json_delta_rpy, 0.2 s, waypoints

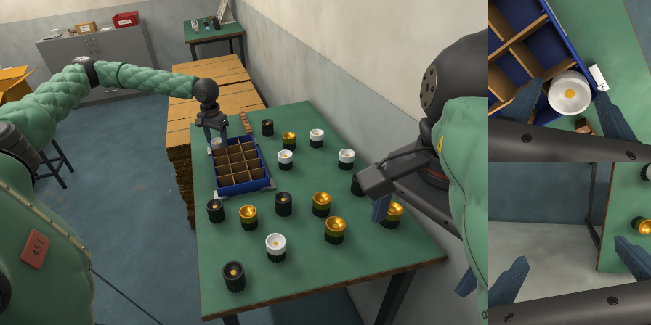R 654 -378 319, 0 0 -100, 0 100 0, 110. L 639 396 59, 0 0 -100, -49 87 0, 68. Base. Camera 396 -490 638, 29 74 -61, 89 -44 -12

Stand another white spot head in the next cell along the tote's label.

{"right": {"position": {"x": 0.2, "y": -0.1, "z": -0.1}, "rotation": {"roll": 0.1, "pitch": 0.0, "yaw": 0.0}}, "left": {"position": {"x": 0.1, "y": 0.3, "z": 15.4}, "rotation": {"roll": 0.1, "pitch": 0.0, "yaw": 0.0}}}
